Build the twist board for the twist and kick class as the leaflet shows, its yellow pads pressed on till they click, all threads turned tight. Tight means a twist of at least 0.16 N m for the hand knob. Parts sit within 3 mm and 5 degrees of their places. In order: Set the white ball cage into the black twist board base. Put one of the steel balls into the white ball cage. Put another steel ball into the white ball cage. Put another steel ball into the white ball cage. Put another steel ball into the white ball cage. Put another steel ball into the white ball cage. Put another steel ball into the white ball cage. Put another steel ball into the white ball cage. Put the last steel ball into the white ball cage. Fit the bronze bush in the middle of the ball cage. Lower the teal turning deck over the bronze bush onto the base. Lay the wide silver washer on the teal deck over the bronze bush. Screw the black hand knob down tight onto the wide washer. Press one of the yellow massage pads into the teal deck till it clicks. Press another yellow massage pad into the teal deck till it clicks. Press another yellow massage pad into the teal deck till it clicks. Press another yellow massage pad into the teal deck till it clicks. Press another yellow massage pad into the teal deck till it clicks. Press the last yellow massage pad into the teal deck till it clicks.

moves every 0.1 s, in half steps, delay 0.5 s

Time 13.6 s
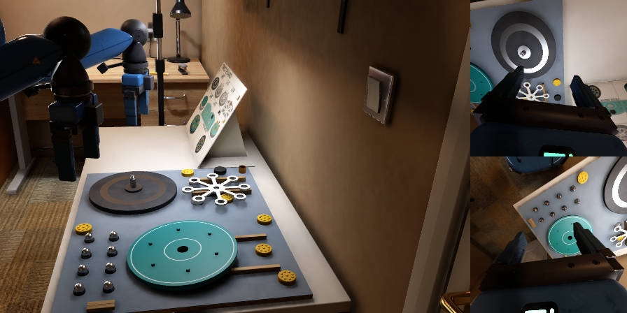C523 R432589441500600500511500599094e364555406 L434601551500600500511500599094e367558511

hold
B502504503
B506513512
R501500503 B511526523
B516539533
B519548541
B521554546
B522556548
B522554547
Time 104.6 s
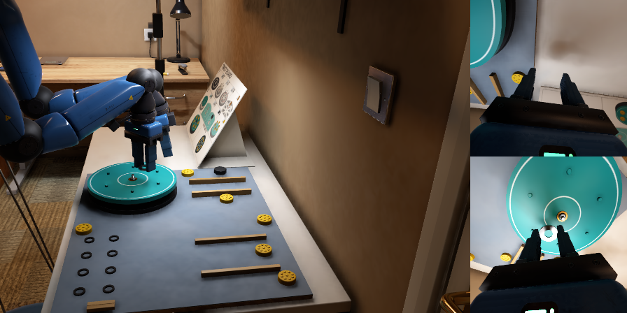C523 R441627527500600500419500559034e390587470 L450637579520598503481500598050e363592555

hold
hold
R500508500501502498500
R499518502
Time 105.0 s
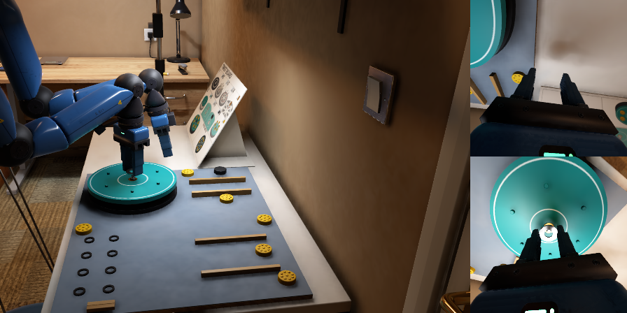C523 R434631528499600500424500565034e385589468 L450637579520598503481500598050e363592555

R499524502
R500520500
R500512500
hold
hold
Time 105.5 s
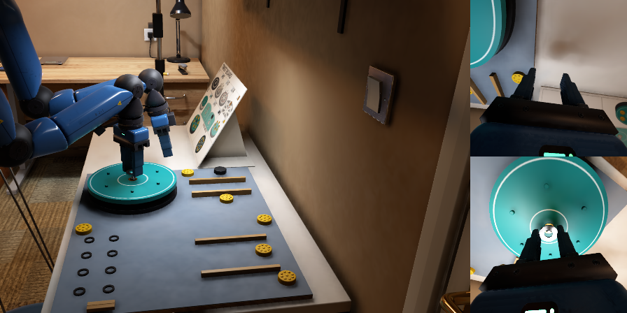C523 R434632528500600500425500566034e385589467 L450637579520598503481500598050e363592555

R500500500500500500510
R500500500500500500509
hold
hold
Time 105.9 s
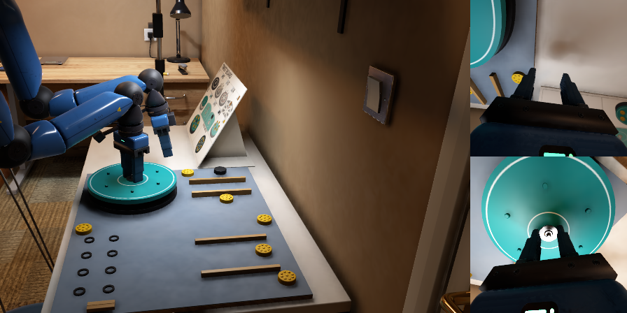C523 R434636528500600500425500566034e384589467 L450637579520598503481500598050e363592555

hold
hold
R501492498 L505500499500498500500
R502480497 L519500495502496497500
R512470488502506497500 L541498489502490492500
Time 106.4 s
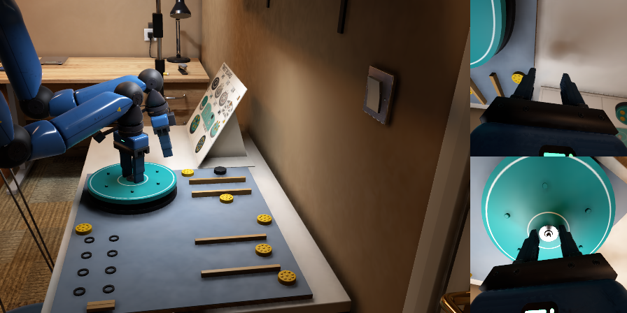C523 R434636528500600500425500566043e384589467 L450637579520598503481500598050e363592555

R529468475504512493500 L565496485505484487500
R546476457505516491500 L584496480507480483500
R564486438507524488500 L597496478507476481500
R575498428508528486500 L600496476508474479500
R578508427509530484500 L600498476508474479500
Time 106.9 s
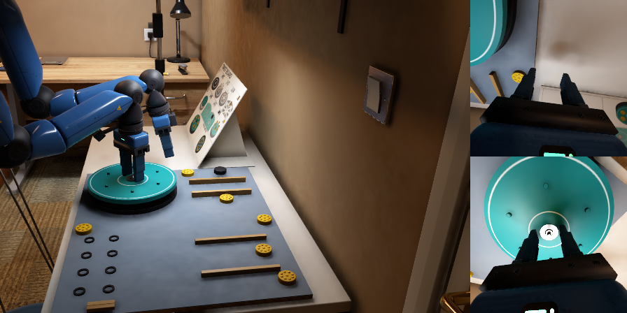C523 R434634528500600500425500566043e384589467 L452637579521598504480500598050e364592555

R578512427507530483500 L591502479508476482500
R578514427507530483500 L576510482507480483500
R577516425508530482500 L554518488505486487500
R577516425510530483500 L529522494502492492500
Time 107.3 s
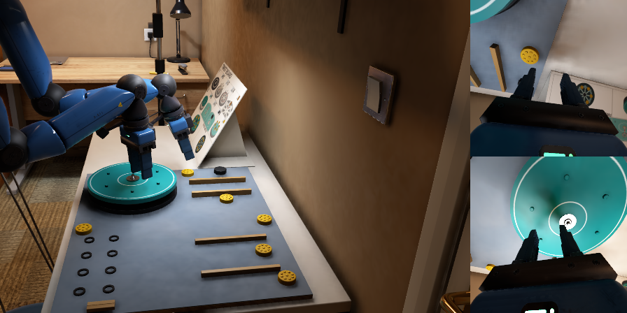C523 R442629521506600504432501573043e384590462 L467637575529595511468499595050e373590554

R575516428509528484500 L511516497
R571516430506526485500
R559512444505522487500
R540506463503516490500
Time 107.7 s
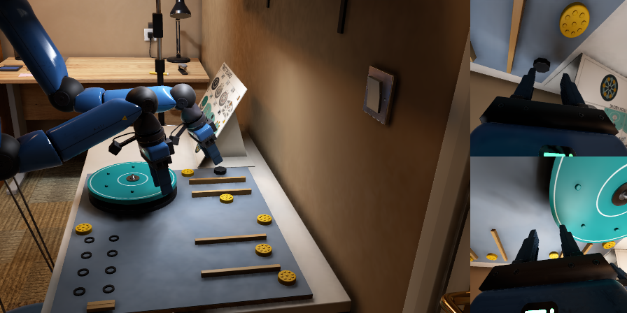C523 R461631503520598508453503588043e384592456 L490638570540588524449499586050e386584552

R521502480501510494500
R509500493
R501500498
hold
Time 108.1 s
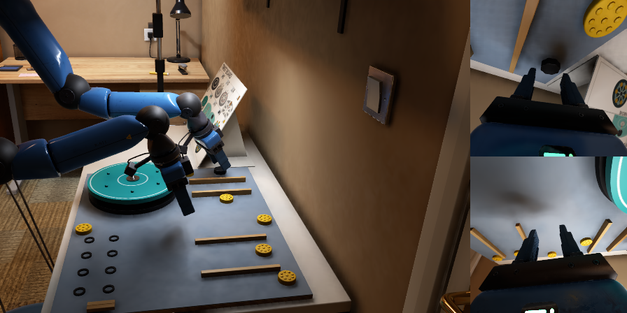C523 R478635486533594509473501596043e385592452 L494641569542587527446500584050e390583551

R500500500
L500506500
L500514500
L500518500
